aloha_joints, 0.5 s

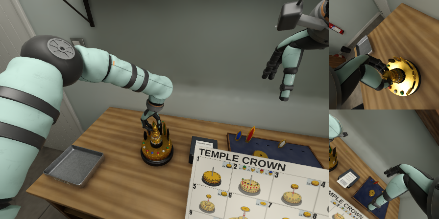R joints 127 68 -79 109 -118 105 -143, 449 -128 461, 0 0 -100, 100 0 0, 81, tips 13 -10 103, 18 89 104, 3 90 105. L joints 119 40 -130 80 145 -82 169, 550 189 177, 8 -33 -94, 19 -92 34, 20, tips 12 -23 104, 20 -56 105, 5 -55 105. Torso joints 274. Base. Head 15 31. Camera 130 22 598, 78 22 -59, 26 -97 -3
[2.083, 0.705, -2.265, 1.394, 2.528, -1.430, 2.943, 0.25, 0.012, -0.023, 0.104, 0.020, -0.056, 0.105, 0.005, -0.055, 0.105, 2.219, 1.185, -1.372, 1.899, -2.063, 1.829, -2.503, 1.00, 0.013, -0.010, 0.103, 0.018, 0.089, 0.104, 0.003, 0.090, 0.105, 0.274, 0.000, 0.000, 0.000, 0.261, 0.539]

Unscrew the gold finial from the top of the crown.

[2.058, 0.754, -2.197, 1.436, 2.386, -1.406, 2.697, 0.32, 0.012, -0.019, 0.104, 0.021, -0.059, 0.105, 0.005, -0.059, 0.105, 2.219, 1.185, -1.372, 1.899, -2.063, 1.829, -2.503, 1.00, 0.013, -0.010, 0.103, 0.018, 0.089, 0.104, 0.003, 0.090, 0.105, 0.274, 0.000, 0.000, 0.000, 0.261, 0.539]
